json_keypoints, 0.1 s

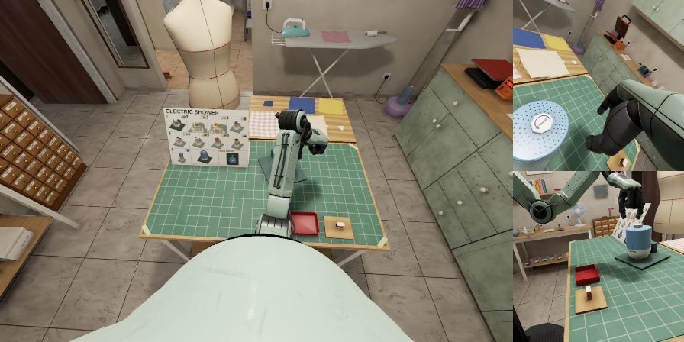R 665 -184 1106, 0 0 -100, 46 -89 0, 34, tips 19 20 148, 20 93 150, 8 53 90, -14 48 80. Camera 103 3 1750, 58 3 -81, 5 -100 0
{"arm": {"points": [664.6, -183.9, 1225.6, 652.5, -160.3, 1105.6, 677.1, -207.9, 1105.7], "thumb": [19.4, 20.0, 148.5], "index": [19.5, 92.7, 149.8], "middle": [7.8, 52.6, 89.7], "ring": [-13.7, 48.4, 79.9]}}

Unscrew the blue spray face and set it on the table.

{"arm": {"points": [698.9, -145.2, 1226.5, 690.3, -120.2, 1106.4, 707.9, -170.8, 1106.6], "thumb": [19.1, 20.0, 148.6], "index": [19.4, 92.8, 149.8], "middle": [7.8, 52.7, 89.7], "ring": [-13.7, 48.4, 80.0]}}
